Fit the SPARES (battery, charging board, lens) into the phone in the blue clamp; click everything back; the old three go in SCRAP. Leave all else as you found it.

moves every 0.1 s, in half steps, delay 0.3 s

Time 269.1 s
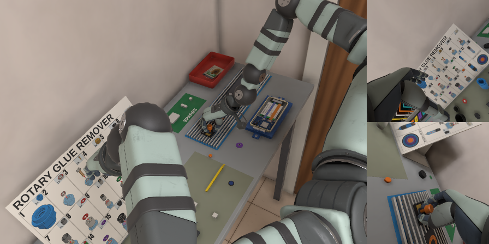C546 R504719443492599509401491511008t513529604i520551605m505549605r492534555e564613457 L454642342500600500585500447081t513510603i518411604m503411605r489410602e495591266

Ri500499500
Rt500505498i499497499m500499499
Rt501510496i498495497m500497497r500500498
Rt501512495i498493497
Rt501508497i499495498r500500497
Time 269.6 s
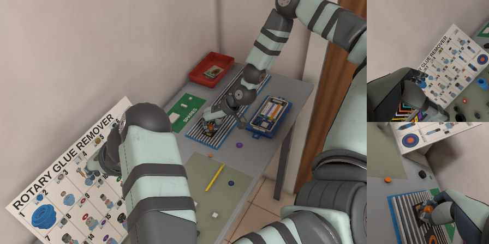C546 R504719443492599509401491511001t513531605i520547606m505542606r492534555e564613457 L454642342500600500585500447081t513510603i518411604m503411605r489410602e495591266

Rt502508497i499494498m500498499
Rr500500498
Rr500500498
hold
Rm499498500r500500498
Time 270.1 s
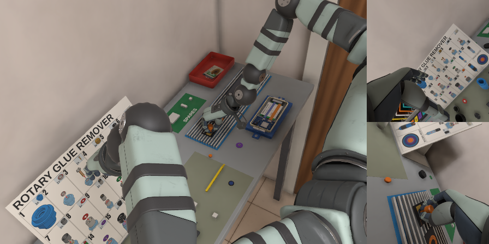C546 R504719443492599509401491511000t512533604i520547605m506542604r492534552e564613457 L454642342500600500585500447081t513510603i518411604m503411605r489410602e495591266

R502504500
R502510500r500501498
hold
Rt503511496i499493498r500501498
Rt503512496m500498499
Rt503513495i498492497r500501499
R504510499r500501499
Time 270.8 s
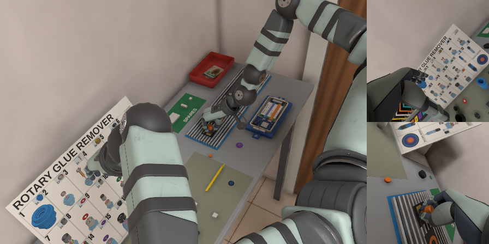C546 R503719443492599509401490511000t512533604i520546605m505541604r492535549e564613457 L454642342500600500585500447081t513510603i518411604m503411605r489410602e495591266

hold
R504508501
R504502501
R502494500e504498503
R502484500e506492503
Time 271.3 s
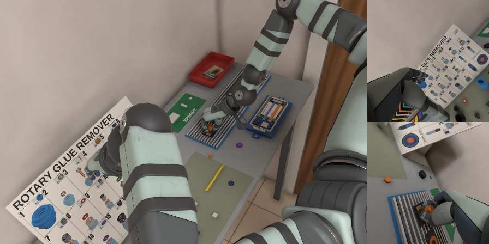C546 R503719443492599509401490511000t512533604i519546605m505541604r492536547e564613457 L454642342500600500585500447081t513510603i518411604m503411605r489410602e495591266

R502478498t503508498i499493498m501500500e506482501
R502478498e506484501
R502482500
R502488500m499499499
hold
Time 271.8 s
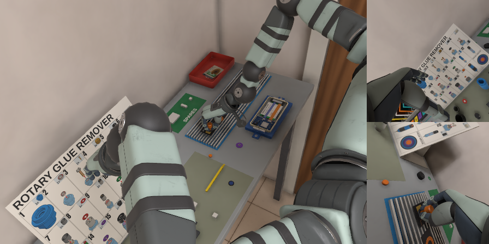C546 R503716443492599509401491511000t512533604i520547605m505541604r492536547e565611457 L454642342500600500585500447081t513510603i518411604m503411605r489410602e495591266

hold
hold
Rt503509497m500500501
hold
Ri498493497m500497499
R506488499t502510497m500497498
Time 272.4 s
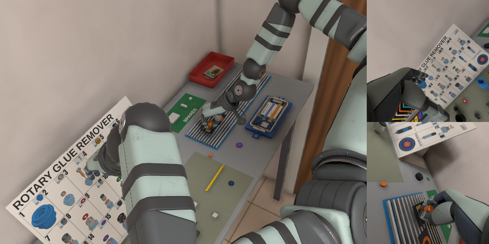C546 R503714443492599509401491511000t513533604i520547606m505541604r492536547e566609457 L454642342500600500585500447081t513510603i518411604m503411605r489410602e495591266

R514478500t502510496
R536476501i499492497
R558480502500502500500t503509497i499493497m500499499
R578488503
R590496505500502500500
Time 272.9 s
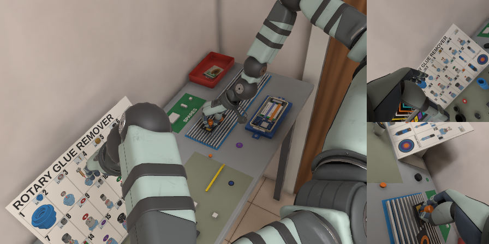C546 R504712443492599509401491511000t513533604i519547605m505541604r492536547e567607458 L454642342500600500585500447081t513510603i518411604m503411605r489410602e495591266

R596500506e574506531
R598500506e587512531
R598500506500502500500e595516526
R596502504e600518520
R585502502e591520511
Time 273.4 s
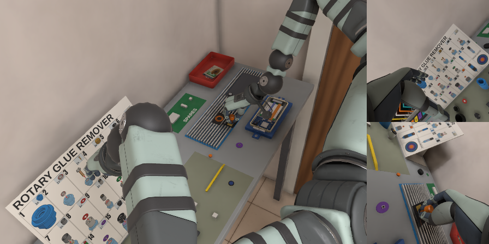C546 R525709444492599509401491513000t513533604i520547605m505541604r492536547e583605464 L454642342500600500585500447081t513510603i518411604m503411605r489410602e495591266

R566504501502500498500e574518505
R546510501500502498500
R530512500
R516512500
R506508501
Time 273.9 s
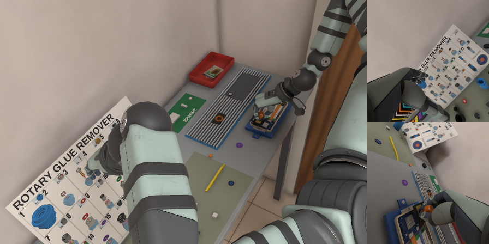C546 R548710445492599510401491514000t513534604i520547605m505541604r492536547e608609469 L454642342500600500585500447081t513510603i518411604m503411605r489410602e495591266

R502504498
hold
Rt502508497i498492497m500499500
hold
hold
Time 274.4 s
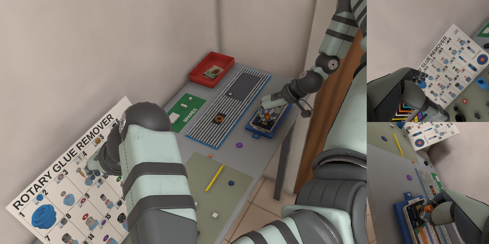C546 R552712445493599509401491515000t513534604i520547605m505541604r492536547e613613469 L454642342500600500585500447081t513510603i518411604m503411605r489410602e495591266

hold
hold
R500504500504496501500
R500508498506494501500
R500508498504496501500
R502508498
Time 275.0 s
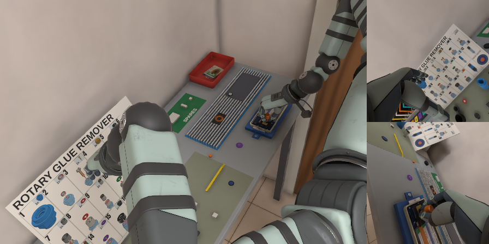C546 R552712445493599509401491515000t513533604i520547605m505541604r492536547e613613469 L454642342500600500585500447081t513510603i518411604m503411605r489410602e495591266

R502506498
R500506498
hold
R502504500
R504508501
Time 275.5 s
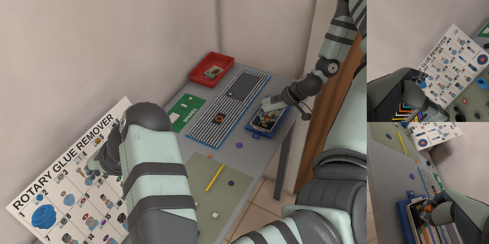C546 R552715445492599512401491512000t513533604i520547605m505541604r492536547e612615470 L454642342500600500585500447081t513510603i518411604m503411605r489410602e495591266

R506512501
R506518503t502511496
R508524503t503512496i498491497m500498499
R508528503t502513495i499493498m500497498
R509530505
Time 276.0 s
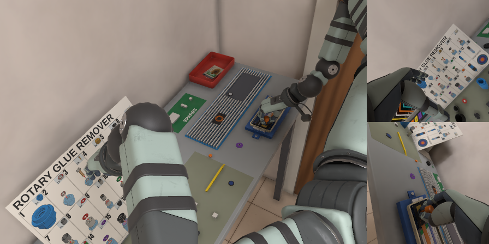C546 R551715445491599512401490512000t513533604i520547605m505541604r492536547e611617470 L454642342500600500585500447081t513510603i518411604m503411605r489410602e495591266

R509530505m500497498
hold
hold
R509532505
R509534505
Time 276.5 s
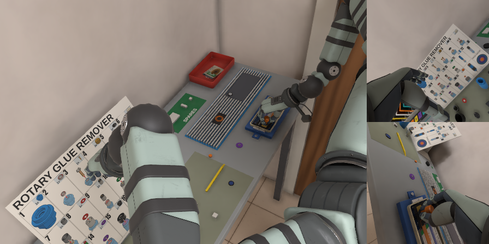C546 R551716445490599512401488512000t512533604i520546605m505540603r492536547e611617470 L454642341500600500585500447081t513510603i518411604m503411605r489410602e494591267

hold
hold
hold
R507526505
R504518503
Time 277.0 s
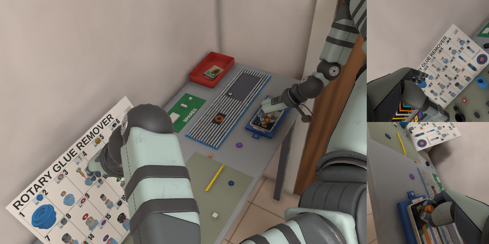C546 R551716445489599512401488512000t511533603i520546605m505540603r492536547e611618470 L454642341500600500585500447081t513510603i518411604m503411605r489410602e494591267

R504508503
R504498501
R504494501
R502490498t501510496m500498499
R502488498t501508498i499495498m500499500
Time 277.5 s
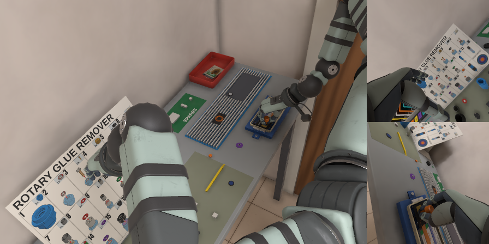C546 R551715445492599512401490512000t512533604i520546605m505540603r492536547e611616470 L454642342500600500585500447081t513510603i518411604m503411605r489410602e495591267

R502488498
R502492498
R502496498m499498499
hold
hold
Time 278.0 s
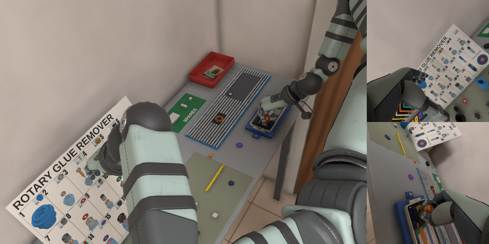C546 R552713445492599512401491512000t512534604i521547605m505541604r492536547e612614470 L454642342500600500585500447081t513510603i518411604m503411605r489410602e495591266

hold
hold
hold
hold
hold
hold
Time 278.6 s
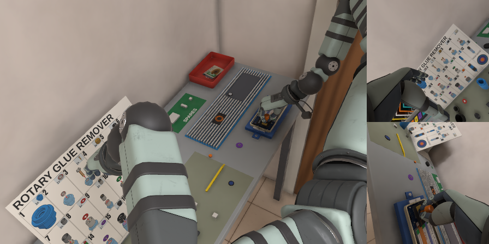C546 R552713445492599512401491512000t512534604i521547605m504541604r492536547e612614469 L454642342500600500585500447081t513510603i518411604m503411605r489410602e495591266

hold
R500500498
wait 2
Ri498494498m500497498
hold
R502500498
R505502497502504502500
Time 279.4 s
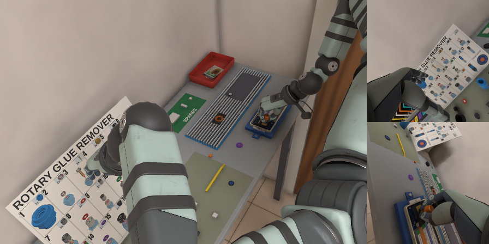C546 R551713445492599512401491512000t512534604i521547605m504541604r492536547e612614470 L454642342500600500585500447081t513510603i518411604m503411605r489410602e495591266

R507506495502508502500
R507508495502506500500
R505506497e502510502
R502506498e504510501
R502504498e498506500
